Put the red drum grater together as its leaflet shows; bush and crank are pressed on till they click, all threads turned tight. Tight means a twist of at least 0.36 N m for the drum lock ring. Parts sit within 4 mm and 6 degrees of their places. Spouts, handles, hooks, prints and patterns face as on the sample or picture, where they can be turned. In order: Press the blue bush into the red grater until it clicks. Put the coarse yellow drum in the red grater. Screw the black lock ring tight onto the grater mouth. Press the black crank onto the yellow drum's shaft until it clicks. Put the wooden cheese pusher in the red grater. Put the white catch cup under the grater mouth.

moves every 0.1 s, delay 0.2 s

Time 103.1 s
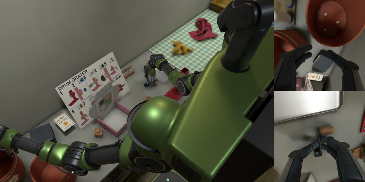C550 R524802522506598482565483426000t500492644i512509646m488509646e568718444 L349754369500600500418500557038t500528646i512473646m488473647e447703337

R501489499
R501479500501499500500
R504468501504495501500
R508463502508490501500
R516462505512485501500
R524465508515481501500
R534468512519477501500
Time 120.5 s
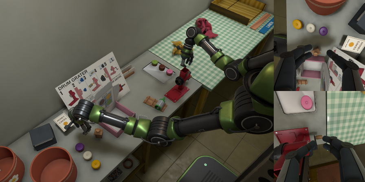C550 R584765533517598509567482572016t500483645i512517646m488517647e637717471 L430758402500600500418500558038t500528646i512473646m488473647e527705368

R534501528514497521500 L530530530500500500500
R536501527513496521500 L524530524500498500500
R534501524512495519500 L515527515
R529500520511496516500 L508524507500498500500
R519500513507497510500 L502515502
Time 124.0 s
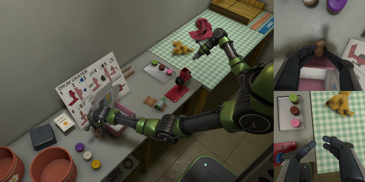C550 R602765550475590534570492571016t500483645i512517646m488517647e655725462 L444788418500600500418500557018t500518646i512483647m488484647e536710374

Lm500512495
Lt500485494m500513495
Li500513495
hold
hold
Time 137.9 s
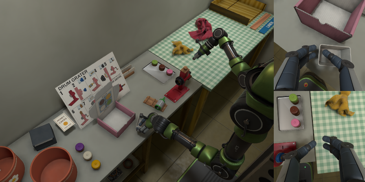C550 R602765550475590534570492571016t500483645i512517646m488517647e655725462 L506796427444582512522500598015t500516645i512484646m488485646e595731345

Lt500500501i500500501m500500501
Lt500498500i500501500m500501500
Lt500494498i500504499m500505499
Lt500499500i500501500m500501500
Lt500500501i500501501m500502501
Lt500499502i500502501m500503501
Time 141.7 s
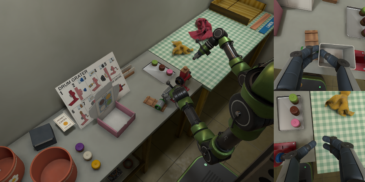C550 R602765550475590534570492571016t500483645i512517646m488517647e655725462 L547782478456581540566498576000t500508645i512493646m488493646e587731361

L512516513
L508509507
hold
L501500500
hold
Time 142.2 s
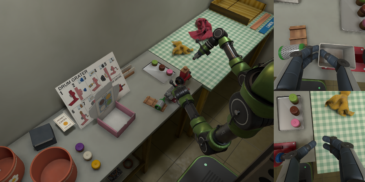C550 R602765550475590534570492571016t500483645i512517646m488517647e655725462 L553791487458582540569500572000t500508645i512493646m488493646e585729369

hold
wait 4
L505500502504500501500
L509501506508500502500
L514503510512501503500
L513504510512501503500
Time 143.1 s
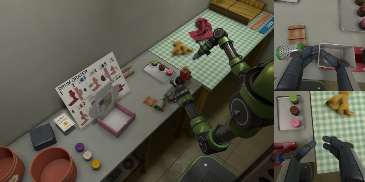C550 R602765550475590534570492571016t500483645i512517646m488517647e655725462 L554791488458581542569499572000t500508645i512493646m488493646e586729369

L510507506509500502500
L504508501
L499506497502500500500
L497503495
L498500496497500503500
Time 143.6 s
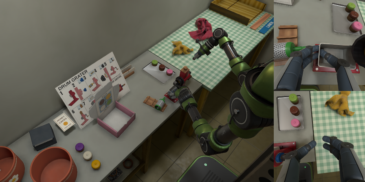C550 R602765550475590534570492571016t500483645i512517646m488517647e655725462 L558794491456573551569492572000t500508645i512493646m488493646e586730368

L501499499493500507500
L504498500
L505499499496499504500
L504499497498499500500
L502499497498500498500
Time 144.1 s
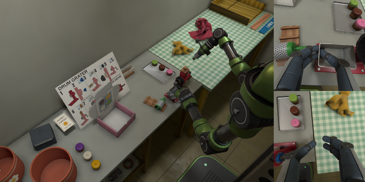C550 R602765550475590534570492571016t500483645i512517646m488517647e655725462 L558794491452574547570500571000t500508645i512493646m488493646e587729369

L499501499494500493500
L496503502490500489500
L496503503
L497502502t500492497i500507498m500508497
L499501500t500497499i500502499m500503499
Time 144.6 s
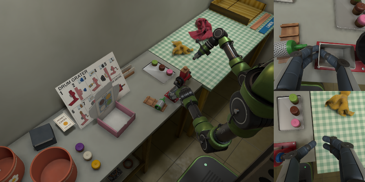C550 R602765550475590534570492571016t500483645i512517646m488517647e655725462 L558795490456579542569500572000t500508645i512493646m488493646e586729372

Lt500501500i500499500m500499500
R500499498 L500500498t500502500i500498500m500498500
Lt500503500i500497500m500497500
Lt500504500i500496500m500496500
Lt500509500i500492500m500491500
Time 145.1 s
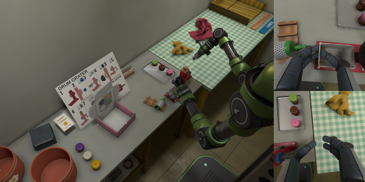C550 R602765550475590534570492571016t500483645i512517646m488517647e655725462 L557796491459583539569500572001t500510645i512491646m488492647e585728374

Li500493500
Lt500505500
hold
hold
Li500499500
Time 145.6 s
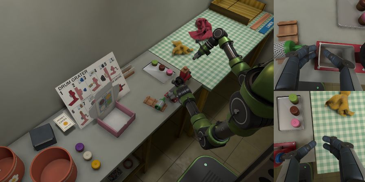C550 R602765550475590534570492571016t500483645i512517646m488517647e655725462 L557796491459583539569500572019t500519645i512483646m488483647e585728374

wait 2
L505490494
L510479489
L516467483
L519458481
L520453480
L518450482
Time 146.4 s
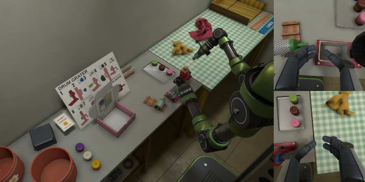C550 R602765550475590534570492571016t500483645i512517646m488517647e655725462 L560790488459583539570500572020t500519645i512482646m488482647e586729370

L516454484
L513461486
L508475490
L504487494
hold
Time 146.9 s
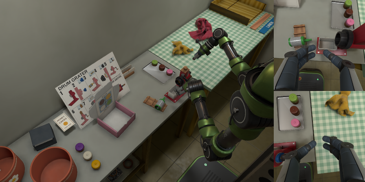C550 R602765550475590534570492571016t500483645i512517646m488517647e655725462 L568770481459582539570500572020t500519645i512482646m488482647e589731360

hold
hold
hold
hold
hold
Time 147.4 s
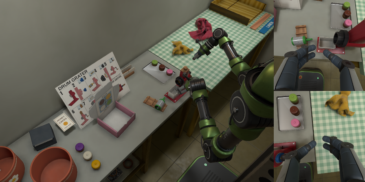C550 R602765550475590534570492571016t500483645i512517646m488517647e655725462 L569768480459583539569500572020t500519645i512482646m488482647e589731360

hold
hold
hold
hold
hold
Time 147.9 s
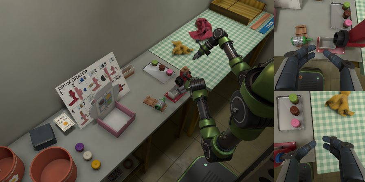C550 R602765550475590534570492571016t500483645i512517646m488517647e655725462 L569768480459583539569500572020t500519645i512482646m488482647e589731360

done
